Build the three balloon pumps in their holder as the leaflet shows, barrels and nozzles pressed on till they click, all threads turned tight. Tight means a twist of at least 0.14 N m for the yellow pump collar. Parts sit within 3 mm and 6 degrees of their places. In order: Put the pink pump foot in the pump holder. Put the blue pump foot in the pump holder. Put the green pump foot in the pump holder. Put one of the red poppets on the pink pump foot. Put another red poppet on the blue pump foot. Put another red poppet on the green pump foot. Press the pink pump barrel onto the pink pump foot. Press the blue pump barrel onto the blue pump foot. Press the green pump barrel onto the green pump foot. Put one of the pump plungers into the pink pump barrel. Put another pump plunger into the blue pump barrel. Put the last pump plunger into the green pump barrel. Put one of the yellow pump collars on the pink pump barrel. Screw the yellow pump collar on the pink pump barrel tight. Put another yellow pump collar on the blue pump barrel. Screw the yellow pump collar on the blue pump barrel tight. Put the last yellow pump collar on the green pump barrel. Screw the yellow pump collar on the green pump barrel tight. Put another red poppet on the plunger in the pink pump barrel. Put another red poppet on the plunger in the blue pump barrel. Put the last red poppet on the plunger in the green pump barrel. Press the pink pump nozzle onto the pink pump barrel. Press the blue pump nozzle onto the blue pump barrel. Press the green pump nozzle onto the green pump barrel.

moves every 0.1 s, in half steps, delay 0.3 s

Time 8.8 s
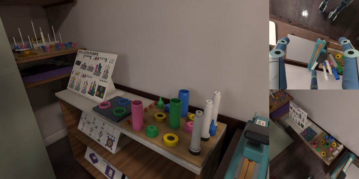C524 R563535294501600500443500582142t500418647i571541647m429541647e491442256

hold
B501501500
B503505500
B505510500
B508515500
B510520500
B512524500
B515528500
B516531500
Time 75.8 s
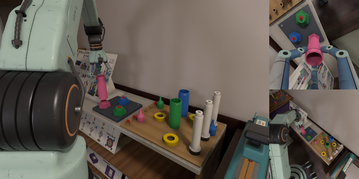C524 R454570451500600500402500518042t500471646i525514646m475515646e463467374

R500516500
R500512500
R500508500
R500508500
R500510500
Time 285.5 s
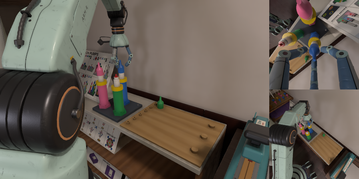C524 R481550457500600500548500588042t500470646i525515646m475514646e474467373

R577520475500522500500
R585542473500526500500
R585552473500526500500m499500500
R584556474500524500500
R582558475499524498500
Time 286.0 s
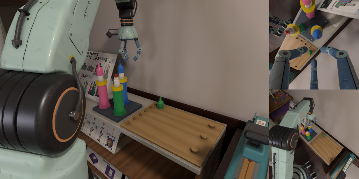C524 R494547453500600501560500580042t500470646i525515646m475514646e478465370

R580562476501524497500
R576566476502522499500
R571570476500520500500
R559574483499518498500
R545574488501514497500
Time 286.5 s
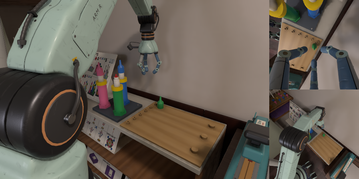C524 R519566445500600501578500563043t500470646i525515646m474514646e491470370

R527560491502508499500
R511544494
R502528499
R500518500499500498500
R500512500
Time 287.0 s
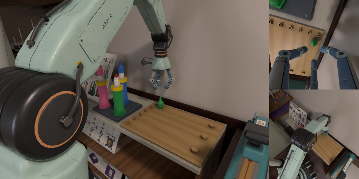C524 R530582442500600501584500554043t500470646i525515646m474514646e497477372

R500506500
R500502500
hold
hold
hold
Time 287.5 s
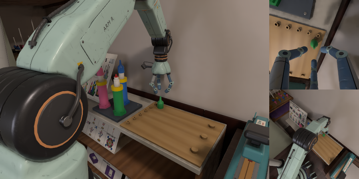C524 R530586442501600500584499554043t500470646i525515646m474514646e498479374

hold
R500524500
R500548500
R501562502
R501564502
R499558498
R499544498
R500528500
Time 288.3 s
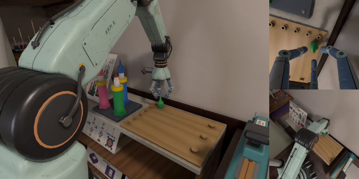C524 R530596442501600500584499554043t500470646i525515646m474514646e500486378

R500514500
R500504500
Rt500505500i496498500m504498500
R500502500t500509500
Rt500504500i496498500
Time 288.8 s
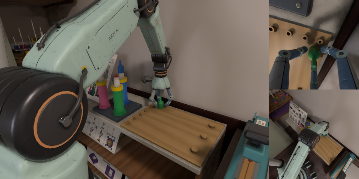C524 R530605442501600500584499554043t500470646i525515646m474514646e501489379

Rt500504500i496498500m504498500
Rt500502500i496497500m504498500
hold
Rt500505498i493495497m507496497
R500498500t500516492i479488488m521488488
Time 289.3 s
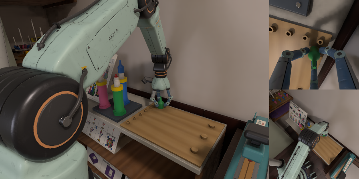C524 R530606442501600501584499554031t500477646i520512646m479512646e501490379

R498480501t500524487i471483479m529483480
R495456498t500521489i473485482m526485483
R478432496t500520490i475486484
R460416492t500520489i475486484
R444412488t500521489i474486483m527485482
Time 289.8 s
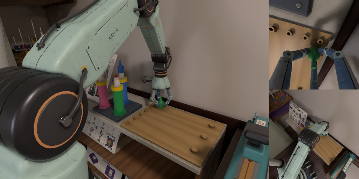C524 R530604442501600501584499554026t500479645i518510646m481511645e501488379

R434416485
R426420484
R424422483t500521489i473485483m528484482
R424424483499498503500
R421426483
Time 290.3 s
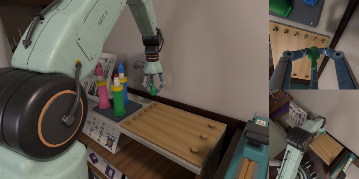C524 R516580439501600501584498554026t500480645i518510645m481511645e490468369

R419428484
R417432484
R416436483
R421444483
R436466486498498501500
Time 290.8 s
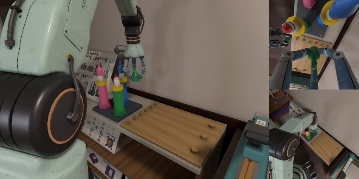C524 R494559435501600502584499555026t500480645i518510645m481511645e478455357

R455488492
R478506496
R492514497
R498512501
R501508502
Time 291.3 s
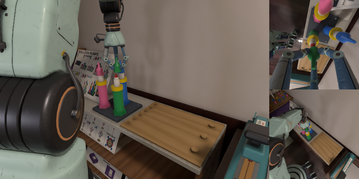C524 R478549431501600501583499556026t500480645i518510645m481511645e473450351

R500504500
hold
R500500500
hold
hold
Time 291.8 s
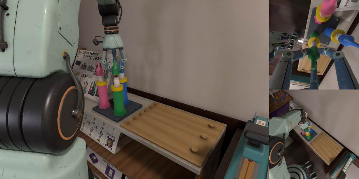C524 R476552431500600501583500556026t500480645i518510645m481511645e472451352

R501508502
R499516503
R498516501497500499500
R500514500
R500512500500500500500
R500510500
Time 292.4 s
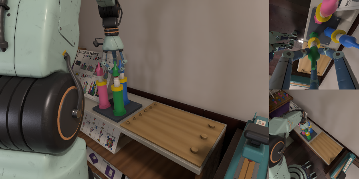C524 R476555431500600500583500556026t500480645i518510645m481511645e473452354

R500508500
R500508500
hold
hold
hold
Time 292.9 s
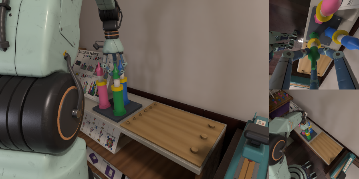C524 R476557431500600500583500556026t500480645i518510645m481511645e473452355

R500510500
R500516500
R500518500
R499520498
R499522498
R500522500t500521489i473486483m528483481
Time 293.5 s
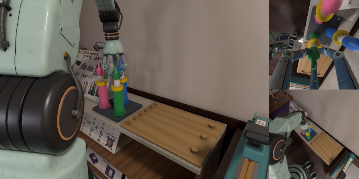C524 R476558431500600500583500556026t500480645i518510645m481511645e473453355

Ri473484481m528484481
R500518500
Rt500523488i471483480m530483480
Rt500524487i470483479m531483479
Rt500525486i469483478m532482478
hold
R502516499t500519490i476486485m525486485
R502510499t500506497i491495496m509495496
R500502500t500499500i501500500m499500500
Rt500497500i502501500m498501500
Rt500496500i503502500m497502500
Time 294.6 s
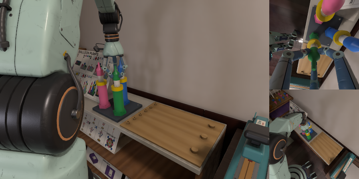C524 R476559431500600500583500556026t500480645i518510645m481511645e473453356

hold
R500500500
R500496500t500499500i502501500
R500474500t500497501i503502501m499501501
R500448500i503502501m498501501
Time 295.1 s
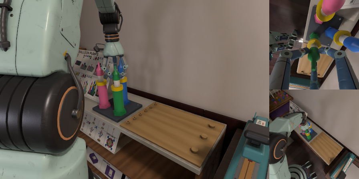C524 R476560431500600500583500556034t500476645i521512645m477513645e473453356

R496424497t500497501i503502501m498501501
R491408491t500498501
R477410474
R462418457500500500500t500493501i506504501m494504501
R456440451t500486500i512507500m488507500
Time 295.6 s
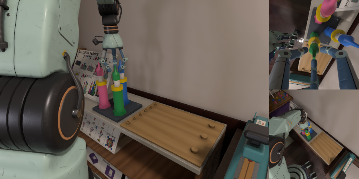C524 R476546430500600500583500556041t500472646i525514646m475514646e472449349

R459462456500500500500t500487500i511507500m489507500
R471486470
R484502482
hold
R499502498
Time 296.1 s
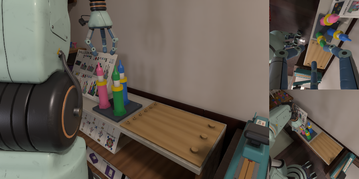C524 R467530420501600501583499556063t500460647i534520646m466520647e469443336

hold
hold
hold
hold
hold
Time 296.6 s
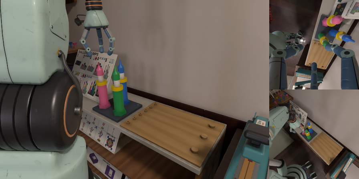C524 R465530418501600501583499555070t500457646i537522646m463522646e469443334

hold
hold
hold
hold
hold
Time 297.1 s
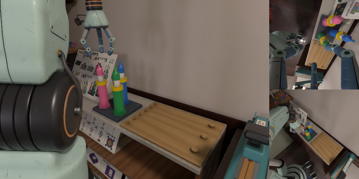C524 R465530418500600501583499555070t500457646i537522646m463522646e469443334

done
